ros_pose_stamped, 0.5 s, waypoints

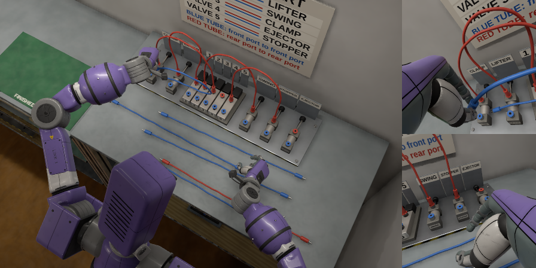R 552 -139 118, 34 60 -72, 87 -50 0, 22, tips 15 22 124, 15 73 126, 6 43 74, -10 40 66. L 651 294 247, 12 7 -99, -90 -42 -14, 1, tips 12 -36 124, 16 -59 126, 7 -45 63, -11 -43 56. Base. Camera 16 -322 1482, 36 25 -90, 52 -86 -3
right_pose: {position: {x: 0.5523, y: -0.1388, z: 0.1184}, orientation: {x: -0.803, y: -0.463, z: -0.323, w: 0.189}}
right_gripper: {position: 0.0217}
right_thumb: {thumb_x: 0.0150, thumb_y: 0.0216, thumb_z: 0.1240}
right_index: {index_x: 0.0153, index_y: 0.0731, index_z: 0.1259}
right_middle: {middle_x: 0.0060, middle_y: 0.0434, middle_z: 0.0743}
right_ring: {ring_x: -0.0097, ring_y: 0.0399, ring_z: 0.0662}
left_pose: {position: {x: 0.6510, y: 0.2941, z: 0.2471}, orientation: {x: -0.841, y: 0.536, z: -0.034, w: 0.063}}
left_gripper: {position: 0.0007}
left_thumb: {thumb_x: 0.0121, thumb_y: -0.0360, thumb_z: 0.1242}
left_index: {index_x: 0.0156, index_y: -0.0588, index_z: 0.1265}
left_middle: {middle_x: 0.0068, middle_y: -0.0446, middle_z: 0.0630}
left_ring: {ring_x: -0.0107, ring_y: -0.0428, ring_z: 0.0557}
base: {forward: 0.0000, left: 0.0000, turn_left: 0.000}

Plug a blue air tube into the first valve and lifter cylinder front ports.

right_pose: {position: {x: 0.5243, y: -0.2015, z: 0.1168}, orientation: {x: -0.800, y: -0.462, z: -0.332, w: 0.192}}
right_gripper: {position: 0.0215}
right_thumb: {thumb_x: 0.0150, thumb_y: 0.0217, thumb_z: 0.1248}
right_index: {index_x: 0.0159, index_y: 0.0735, index_z: 0.1257}
right_middle: {middle_x: 0.0059, middle_y: 0.0434, middle_z: 0.0744}
right_ring: {ring_x: -0.0097, ring_y: 0.0399, ring_z: 0.0663}
left_pose: {position: {x: 0.6316, y: 0.2896, z: 0.2886}, orientation: {x: -0.781, y: 0.595, z: 0.105, w: 0.162}}
left_gripper: {position: 0.0000}
left_thumb: {thumb_x: 0.0149, thumb_y: -0.0494, thumb_z: 0.1199}
left_index: {index_x: 0.0177, index_y: -0.0448, index_z: 0.1216}
left_middle: {middle_x: 0.0067, middle_y: -0.0446, middle_z: 0.0630}
left_ring: {ring_x: -0.0107, ring_y: -0.0429, ring_z: 0.0556}
base: {forward: 0.0000, left: 0.0001, turn_left: 0.000}
